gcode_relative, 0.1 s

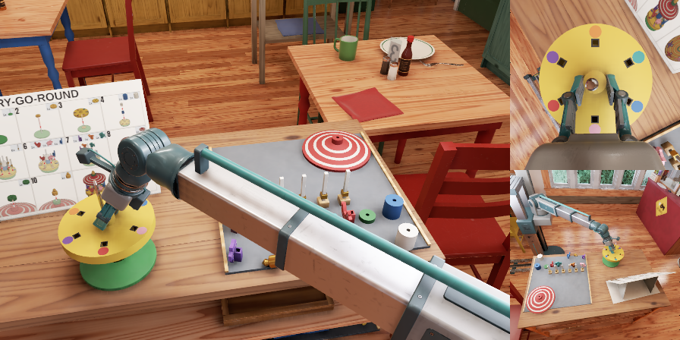R 719 -630 998, 48 -26 -84, -47 -88 0, 35. Base. Camera 526 73 1649, -13 -77 -63, -98 18 -1

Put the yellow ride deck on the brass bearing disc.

G91 G1 X0.4 Y-0.6 Z-14.0 A0.0 B0.0 C0.0 S24.9
